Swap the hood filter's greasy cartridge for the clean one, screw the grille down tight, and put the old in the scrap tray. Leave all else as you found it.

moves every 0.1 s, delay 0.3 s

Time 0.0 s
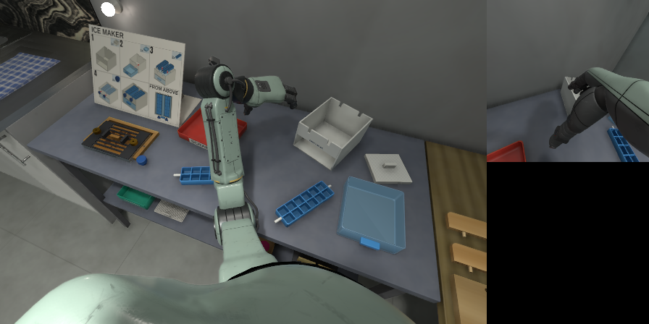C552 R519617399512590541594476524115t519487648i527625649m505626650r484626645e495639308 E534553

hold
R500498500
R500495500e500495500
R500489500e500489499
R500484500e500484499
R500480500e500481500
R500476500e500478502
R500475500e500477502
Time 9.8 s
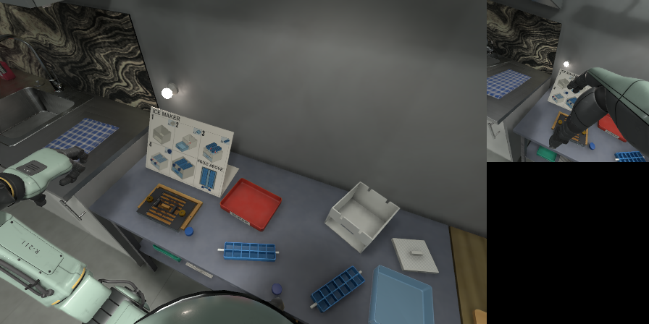C547 R379619347475590535539476589115t519487647i530625649m508626650r486550601e436641272 E482547

R504505502t500505501i500492501m500494500
R507510504t500509501i500490500m500491500
R512515505499500499500t500511501i500490500m500490500
R516518507498500499500t500510501i500490500m500489500
R520521510497501499500t500506500i500490500m500489500
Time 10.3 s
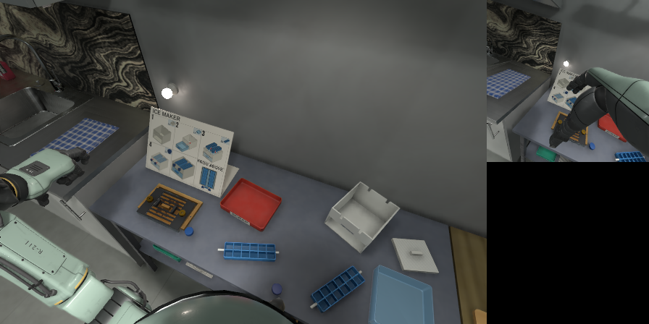C547 R380620347475590535539476589114t520488648i530620650m508623650r487548580e437641272 E482547

R522523511497501498500t500504499i500489500m500489500
R524525512496501497500t500502498i500489500m500489500
R524524512495501497500t500506499i501489500m500489500
R524523512495501496500t500509500i500489500m500489500
R524523512494501496500t500510500i500489500m500489500
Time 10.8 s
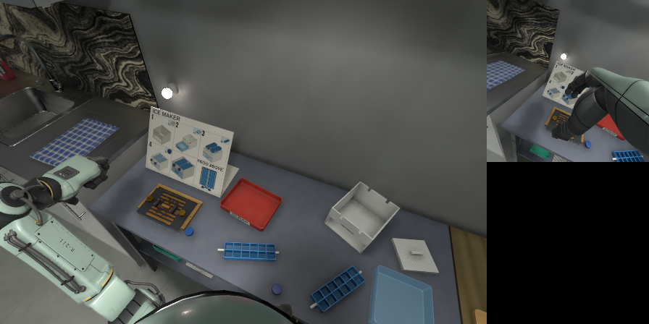C547 R390632352478593531539479590082t520502649i530602650m508605650r487549580e446647273 E482547

R523523512494502496500t500511500i500490500m500489500
R523524512494502495500t500511500i500495500m500494500
R522525511494501495500t500511500i500496500m500495500
R522525511494502496500t500511500m500496500
R522526511493502496500t500500499m500499500
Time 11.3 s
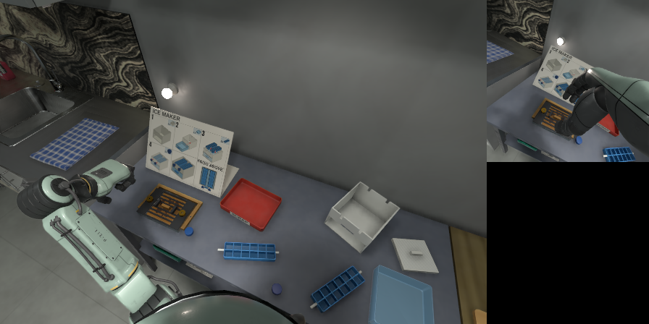C547 R404646358485597521540486591052t520515649i531585650m508588650r487549580e454651276 E482547

R521527511494501496500t501513497i499492498m500491497r500500498
R519528510494501496500t500501500i501500500m500499500r500499500
R517529509495501496500t500503500i500502500r500500501
R514530508496501497500t500503500i500501500m500500501r500500501
R513531506496501497500t501518496i499491498m500492497r500501497
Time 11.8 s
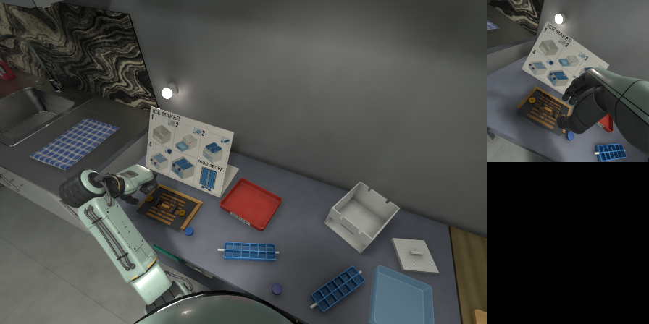C547 R416661364494599509541495591032t520529647i530579649m508580649r487549579e461653278 E482547

R510529505497501498500t499500501i500501500m500501500r500500499
R506526503498501499500r500500501
R503520502
R502515501r500500501
R501510500500500500500
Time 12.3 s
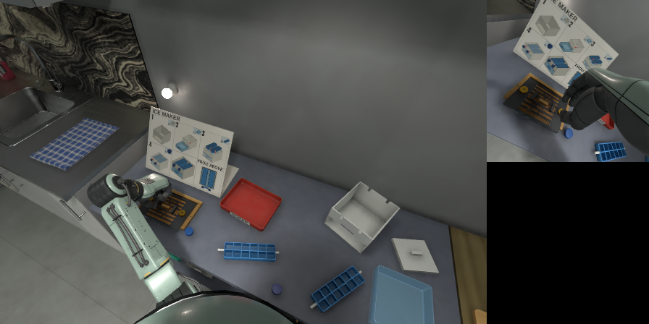C547 R423677367499600501543500590023t520536647i530578649m508579649r487549578e466655278 E482547

R501507500
R501505500
R500503500
R500502500
R500502500
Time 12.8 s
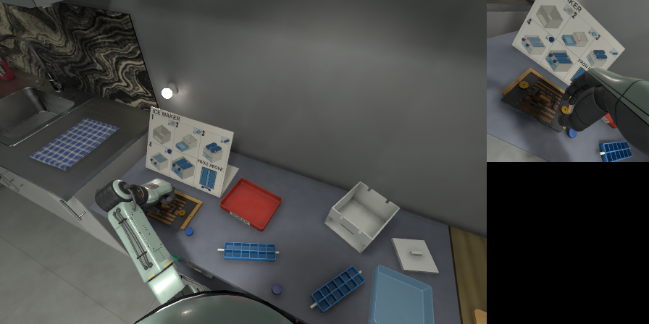C547 R424684368499600500543500590034t519529649i530582650m508583650r487549580e468656277 E482547

hold
hold
R500500500500501499500
R503502502500506499500
R507505503500511500500
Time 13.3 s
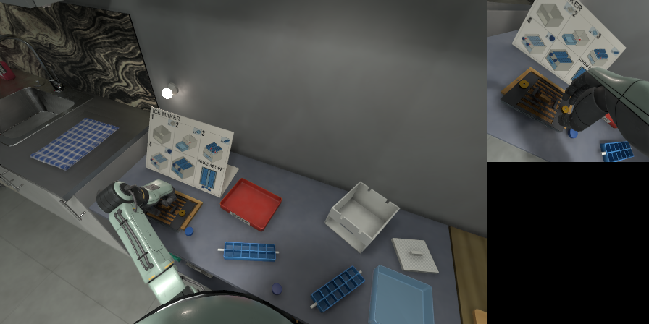C547 R424685368499600500543500590034t519529649i530582650m508583650r487548580e468656276 E482547

R510507504500515500500
R511508505500517500500
R511508506500518500500
R511508505500518500500
R511508505500518500500
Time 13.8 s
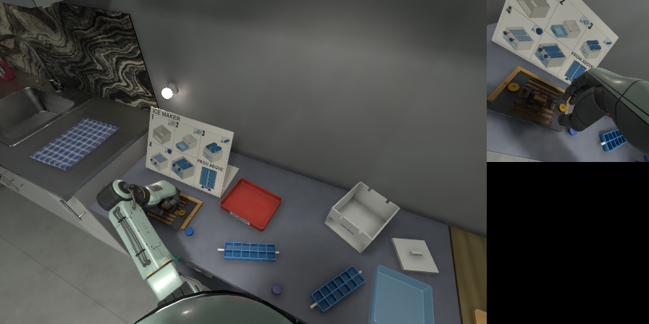C547 R427687369500600500556500583034t519529649i530582650m508583650r487548580e467655278 E482547

R511508505500518499500
R511508505500518499500
R510507505500517500500
R508509503500512500500
R505511502500506500500
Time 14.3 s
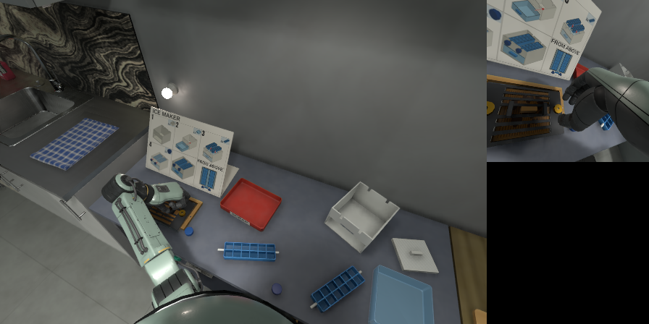C547 R434693372500600500583499555034t519529649i530583650m508583650r487548580e463651284 E482547

R502510501
R501506500
R500504500
R500503500
hold
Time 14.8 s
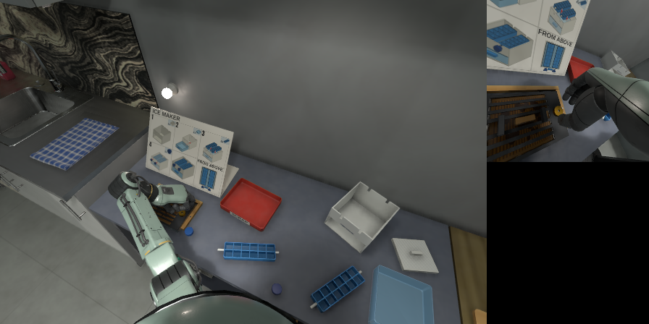C547 R437698374500600500591500542034t519529649i530583650m508583650r487548580e462648288 E482547

hold
hold
R501507501
R501514502499501500500
R501516501
R501514501t501503500i500499500m500499500
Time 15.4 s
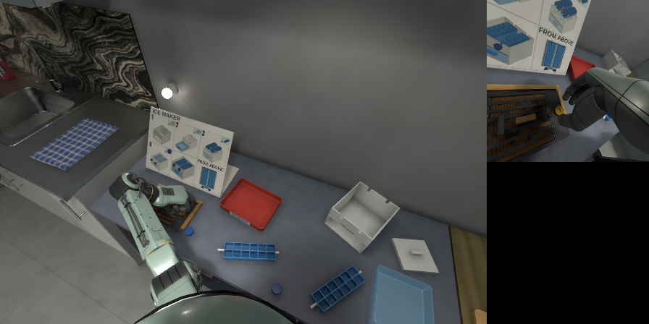C547 R437699374500600500591500542034t519529649i530583650m508583650r487548580e462648288 E482547

R501512500t501502500m500500501
R500508500t501509498i500498499m500497499r500500499
R500504500t500502500i500500501m500499500r500499500
Ri500501501r500500501
Rt500508498i500497500m500496499r500500499
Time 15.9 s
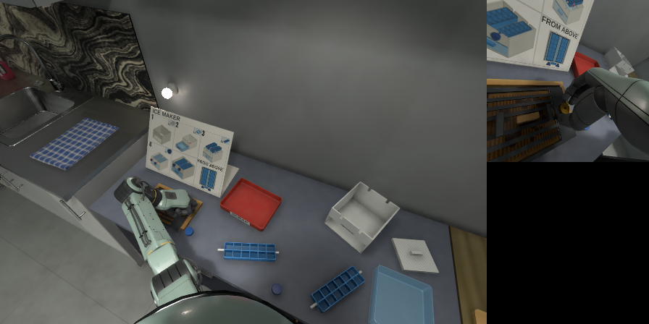C547 R437706374500600499591500541032t519531649i530582650m508582650r487548580e462648289 E482547

Rt501518495i499491497m500491497r500500496
Rt502526491i499487496m499487495
Ri499490497r500500496
Rt502523492i499490498m499490497r500500497
R502499502r500500497
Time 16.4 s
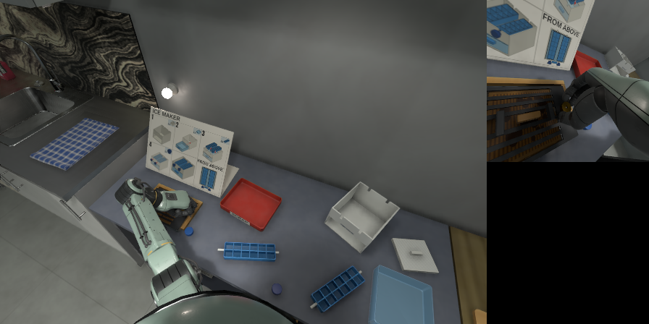C547 R437708374500600499591500541021t520538648i530578649m508577648r487548578e462648289 E482547

R503499505t503523492i498489497m500490497r500501497
R504499507r500501497
R504499507i499490497r500501497
R503500505500491500500
R501500502500475500500r500501497
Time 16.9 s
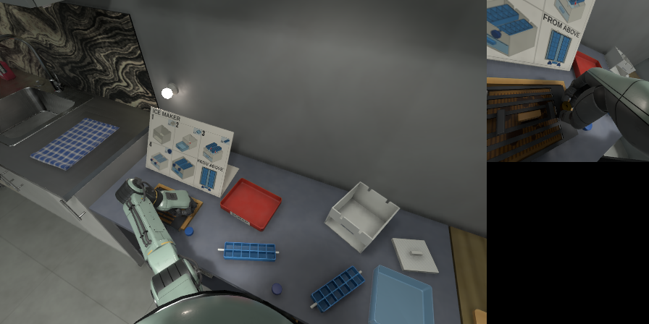C547 R438708375500600499591500541018t519539648i530576649m507575648r487548573e462648290 E482547

R501499502501464501500
R501499502501460501500
R501499502501468500500t503525491r500502499
R501499502501485500500
hold
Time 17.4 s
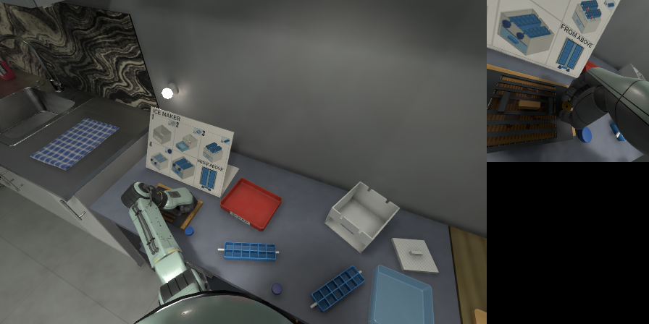C547 R439708377500600499573500568018t520538648i531576649m508574648r487550568e468653283 E482547

hold
R500499502500490501500
R500499502500482501500t501519494i499493498m500495498
R501499502501487500500t500506498i500498499m500498499
R500499502501495500500t500499500i500501500m500501500
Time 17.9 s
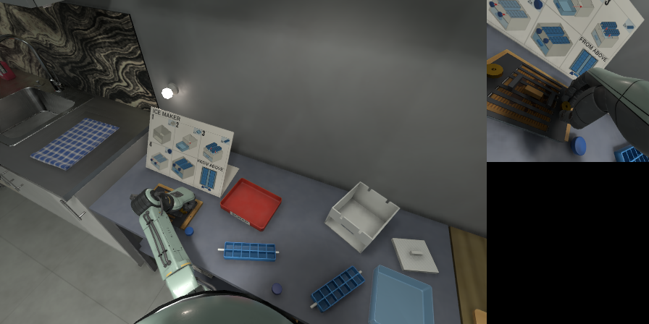C547 R439708377501600499551500586017t520538648i531576649m508574648r487552567e474657277 E482547

hold
hold
R493499500503500499500t500501500i500501500m500501500
R487497500505500498500t500500499i500503500m500503500
R487497502506500498500t500494499i500507500m500507500r500499502
